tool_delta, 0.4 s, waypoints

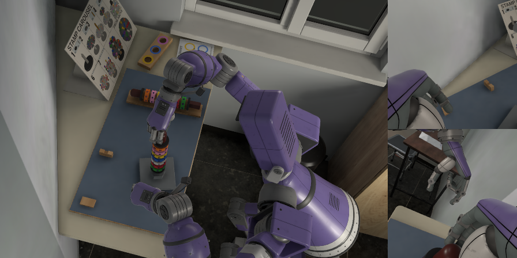R 42 1237 748, 0 100 -1, -45 -1 -89, 29, tips 15 25 124, 24 68 125, 7 69 125, -10 40 66. L 12 1292 564, 12 94 32, 94 0 -35, 38, tips 15 -11 124, 15 -83 125, 6 -44 74, -10 -40 66. Base. Camera 1539, 10 84 53, 99 -12 0

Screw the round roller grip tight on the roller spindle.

R500500500501500540483t501516496i499494498m500493498r500500497 L500500500500500500499t501499500i500500500m500500500r500500500 B500500500
